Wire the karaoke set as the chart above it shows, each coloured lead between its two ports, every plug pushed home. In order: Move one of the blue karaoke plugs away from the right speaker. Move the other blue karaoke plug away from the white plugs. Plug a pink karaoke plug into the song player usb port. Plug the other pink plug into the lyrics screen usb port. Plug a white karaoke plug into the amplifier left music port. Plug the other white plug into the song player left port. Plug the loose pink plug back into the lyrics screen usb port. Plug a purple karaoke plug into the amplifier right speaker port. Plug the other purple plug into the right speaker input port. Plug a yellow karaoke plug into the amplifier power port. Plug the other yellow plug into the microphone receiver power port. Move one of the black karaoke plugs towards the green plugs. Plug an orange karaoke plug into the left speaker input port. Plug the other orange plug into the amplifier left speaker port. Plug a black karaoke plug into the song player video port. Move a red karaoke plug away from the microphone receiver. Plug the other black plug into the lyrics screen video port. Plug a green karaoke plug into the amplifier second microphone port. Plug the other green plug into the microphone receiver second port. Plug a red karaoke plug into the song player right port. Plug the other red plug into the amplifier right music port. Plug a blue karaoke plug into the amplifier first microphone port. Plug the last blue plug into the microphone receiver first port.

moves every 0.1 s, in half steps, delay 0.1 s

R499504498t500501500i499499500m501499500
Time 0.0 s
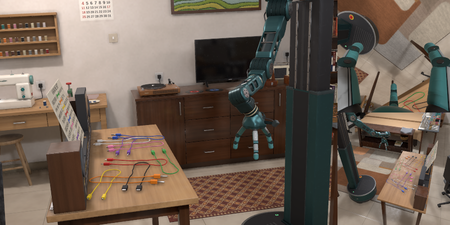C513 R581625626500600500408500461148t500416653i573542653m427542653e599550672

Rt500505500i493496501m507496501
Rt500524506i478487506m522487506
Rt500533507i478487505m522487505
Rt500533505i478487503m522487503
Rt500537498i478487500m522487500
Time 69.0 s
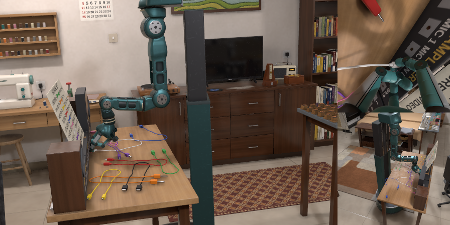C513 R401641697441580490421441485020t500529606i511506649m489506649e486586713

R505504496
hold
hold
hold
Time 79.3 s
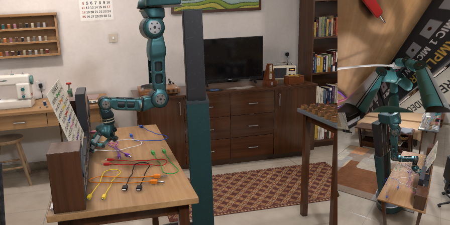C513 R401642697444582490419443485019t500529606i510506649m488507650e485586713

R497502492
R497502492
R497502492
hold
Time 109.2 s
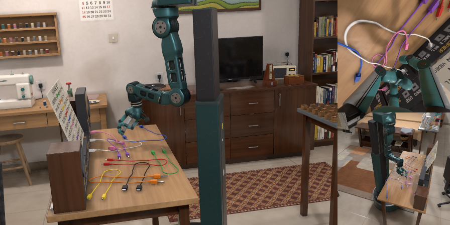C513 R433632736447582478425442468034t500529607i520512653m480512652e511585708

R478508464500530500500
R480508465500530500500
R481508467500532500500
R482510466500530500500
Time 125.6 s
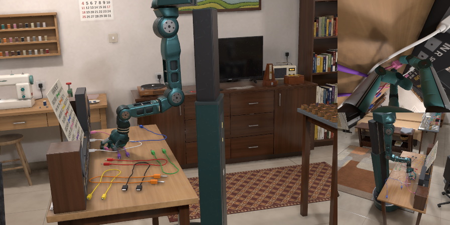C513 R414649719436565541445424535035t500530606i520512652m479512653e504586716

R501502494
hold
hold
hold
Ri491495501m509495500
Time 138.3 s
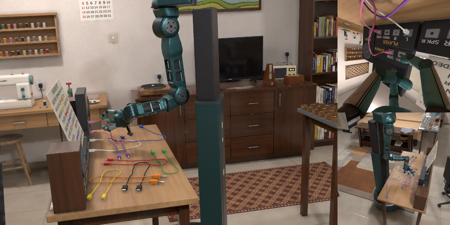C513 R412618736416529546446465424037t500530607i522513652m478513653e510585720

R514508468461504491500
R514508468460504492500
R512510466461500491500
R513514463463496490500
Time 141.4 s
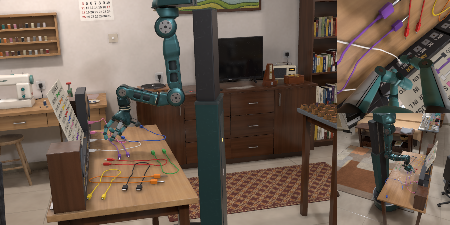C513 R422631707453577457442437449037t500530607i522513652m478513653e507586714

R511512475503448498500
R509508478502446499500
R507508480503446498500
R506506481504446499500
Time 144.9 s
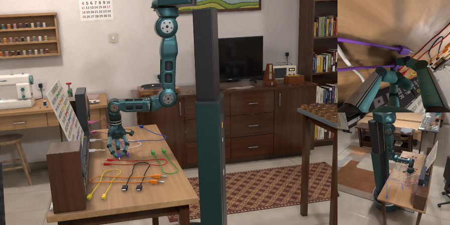C513 R432648694511582443515442420023t500530606i513507649m487507650e496586714

R500456497500504500500
R506450508500518500500
R513456521499532498500
R516466528496542498500
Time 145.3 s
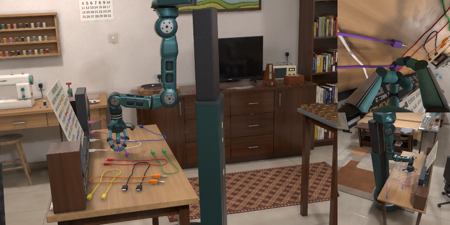C513 R432639695506582443509442419022t500530606i513507649m487507650e498586714

R514476532494548499500
R505484531496550501500
R496490528497550500500
R483494527497552500500
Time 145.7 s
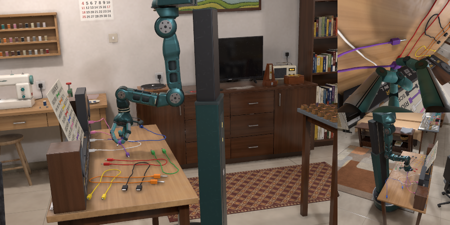C513 R433634703485580441481439423023t500530606i513507649m487507650e506586714

R475498526496552501500
R466500525497550502500
R462502523498550501500
R459504522498550501500
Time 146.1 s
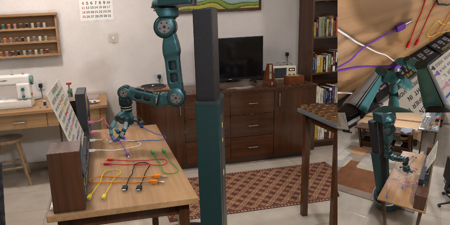C513 R427633710464578449455437437023t500530606i513507649m487507650e508585713

R462506523497552502500
R465508523498552504500
R468508524500550503500
R472510523500550503500
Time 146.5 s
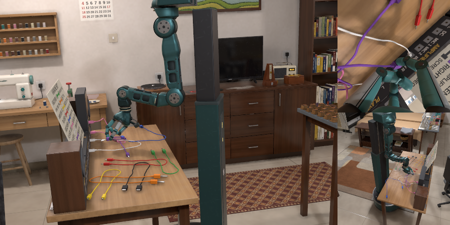C513 R419633717446576464436435459023t500530606i513507649m487507650e506586713

R471514521498550504500
R466524518500544503500
R458532511500536503500
R458534501501522502500
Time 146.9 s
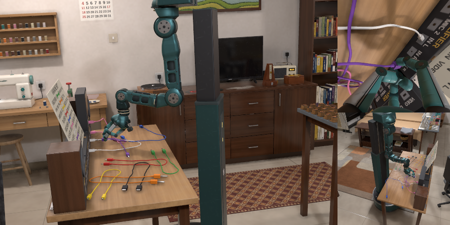C513 R412637723435574484428433482023t500530606i513507649m487507650e505586713

R468530494
R481518491
R495508494
hold
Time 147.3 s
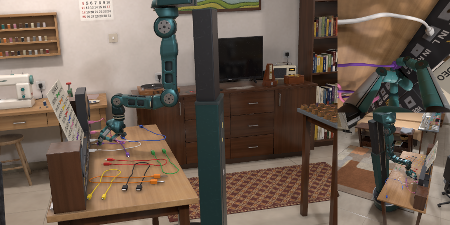C513 R406642724434574488427433487022t500530606i513507649m487507650e499586714

hold
R502502493500500500500
R500502493
R492504493
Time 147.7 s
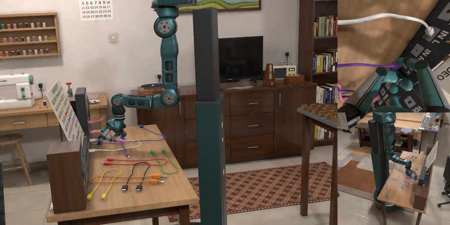C513 R406642723434574488427433487023t500530606i513507649m487507650e499586714

R486504491500498500500
R478502491
R473502490
R469502488
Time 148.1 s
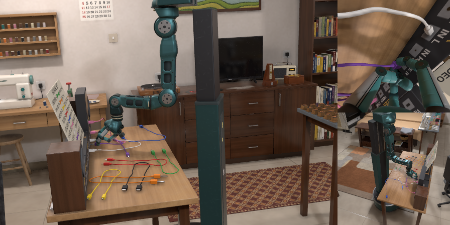C513 R403642723434574488427433487023t500530606i513507649m487507650e497586714

R472502489
R469498488
R472502489
R467500489500500503500t500500499
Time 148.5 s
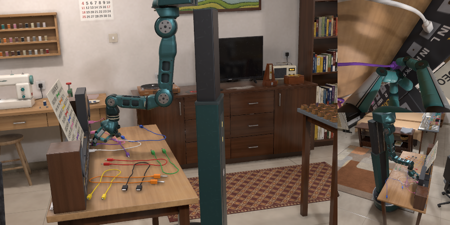C513 R399642722434575488427433487022t500530606i513507649m488507649e492585715

R465500489
hold
Rt500500501
R490500493t500500502
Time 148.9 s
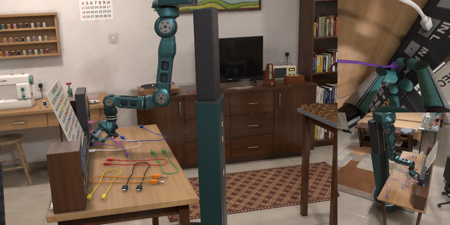C513 R396642722434574488427433487022t500530605i513507648m488507649e489585715

R498500494
R504502495
R509502496
R511502495
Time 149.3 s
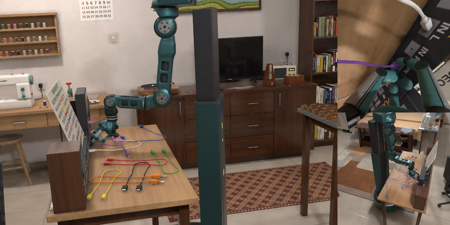C513 R397642722433573487428432487022t500530607i513507649m487507649e490585715

hold
hold
Rt500500498i509505498m491505498
Rt500500499
Ri509505498m491505498
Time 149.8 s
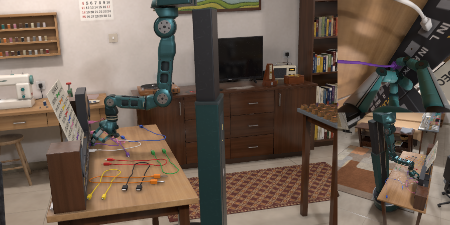C513 R397642722433573487428432487024t500530606i514508649m486508649e491585715

Rt500500501i511506500m489506500
Ri504503503m496502503
R499502496i500500504m500500504
Ri496498503m503498503
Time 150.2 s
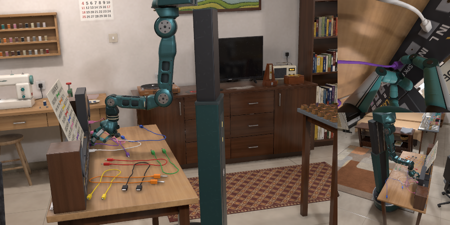C513 R398642722433573487428432487042t500530606i525514648m475514648e492585715

Ri497498503m503498502
hold
hold
hold
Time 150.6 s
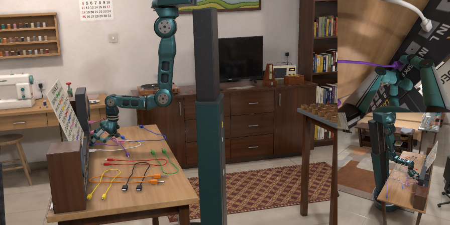C513 R398642722433573487428432487037t500530606i522513652m478513652e492585715

hold
R509482496
R520462497502498499500
R538460497502486499500
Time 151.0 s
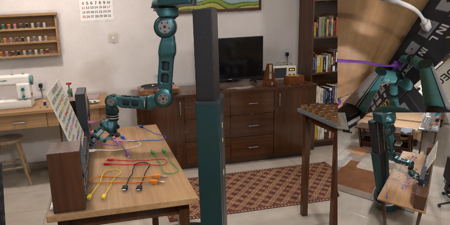C513 R398640722433574487428432487037t500530606i522513652m478513652e492586715

R550472493500472500500
R555486490500462500500
R552494489500458500500
R552500489502456499500
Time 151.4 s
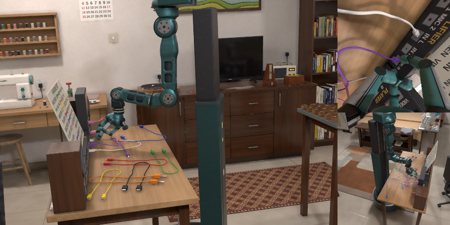C513 R408633722437574476431432474037t500530606i522513652m478513652e499586714

R549500489502456499500
R549502486502454499500
R548502485500454500500
R549502482500452500500
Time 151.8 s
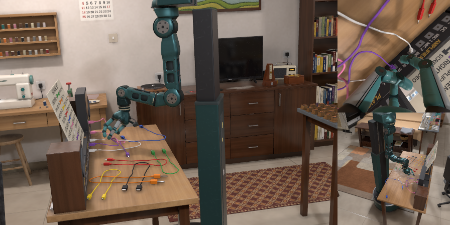C513 R419633720448574457443433453037t500530606i522513652m478513652e505586713

R550502483502452499500
R553504484502450499500
R555504487502450499500
R559504489500452500500
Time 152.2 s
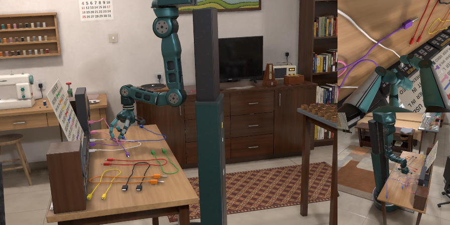C513 R430632717466574442462433436037t500530606i522513652m478513652e508585711

R563504488500452500500
R566504489502450499500
R565504490503450500500
R557504490502458499500
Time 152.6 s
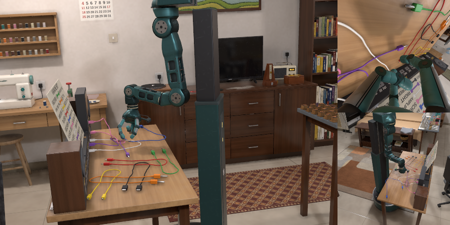C513 R444632716488574434487433427037t500530606i522513652m478513652e511585709

R545504490500468500500
R526504491500482500500
hold
hold
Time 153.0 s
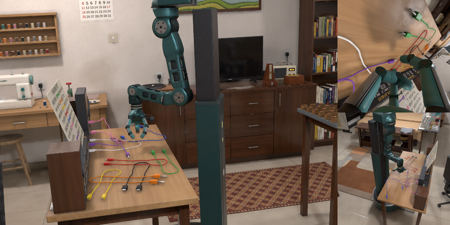C513 R454633716504574433505433426037t500530606i522513652m478513652e515584707

hold
hold
B501500501
B506500511
B515500529
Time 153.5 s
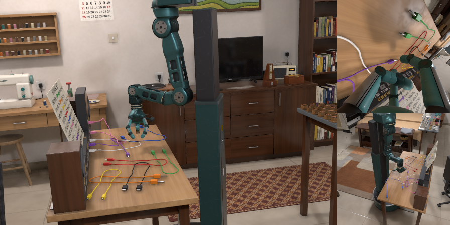C513 R454633716504574433505433426037t500530606i522513652m478513652e515584707

B524501548
B529502559
B529502558
B524501546
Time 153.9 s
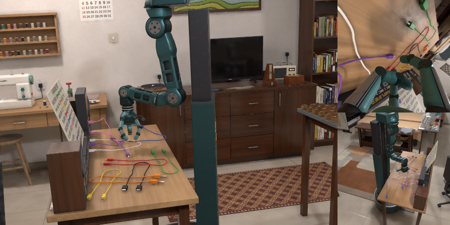C513 R444633708513574434515433427037t500530606i522513652m478513652e506584708

B514501528
hold
R511498492
hold
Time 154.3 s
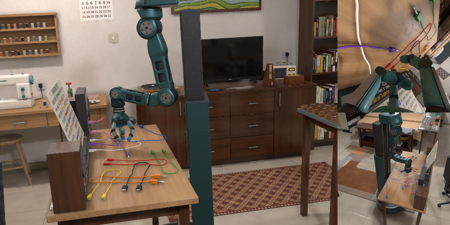C513 R438633706518574435520432429037t500530606i522513652m478513652e499584709

hold
hold
hold
hold
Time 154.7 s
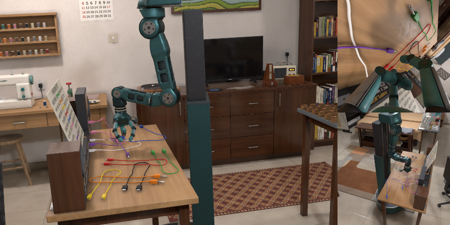C513 R439632704517574436520433428037t500530606i522513652m478513652e500584709

hold
hold
hold
R504520485
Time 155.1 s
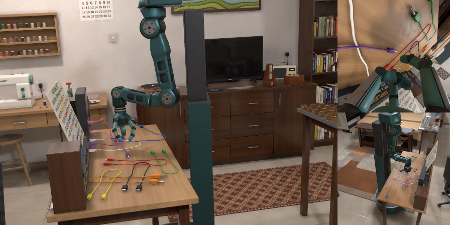C513 R439633705517574435520433429037t500530606i522513652m478513652e498584709

R509536468
R512542462
R510536466
R509522476
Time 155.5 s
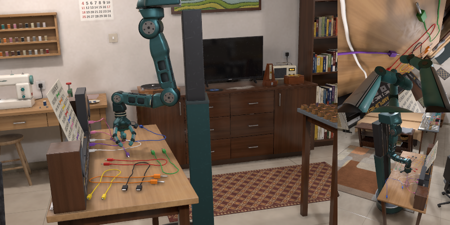C513 R440639701518574435519432429037t500530606i522513652m478513652e501584709

R507510482
hold
hold
hold
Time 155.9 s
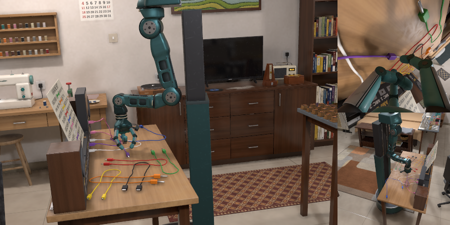C513 R441641699517574435520433428037t500530606i522513652m478513652e503584710

hold
hold
R500502493
hold
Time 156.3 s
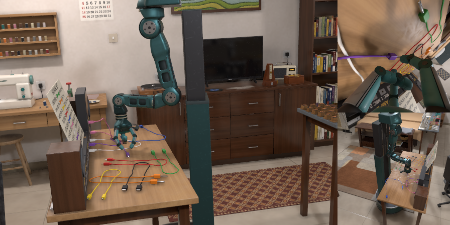C513 R440641700517574435520433429037t500530606i522513652m478513652e503584710

hold
hold
hold
hold
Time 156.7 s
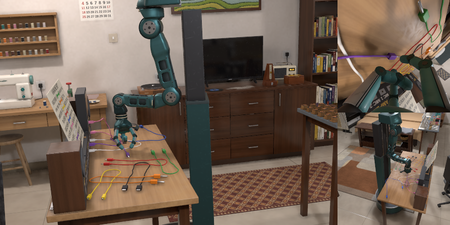C513 R441641700517574435520433429037t500530606i522513652m478513652e503584710

hold
hold
hold
hold
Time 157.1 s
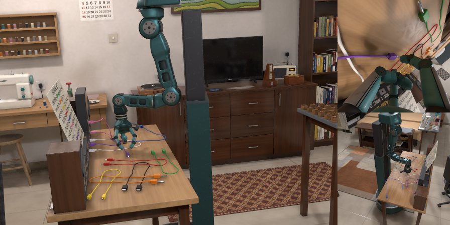C513 R440641700517574435520433429037t500530606i522513652m478513652e503584710

hold
hold
R500516490493500498500
R502528489485500493500
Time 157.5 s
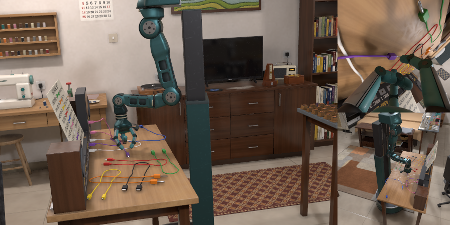C513 R441641700517574435520433429037t500530606i522513652m478513652e503584710

R502532489484500495500
R502532489488500497500
R503528490
R502522493
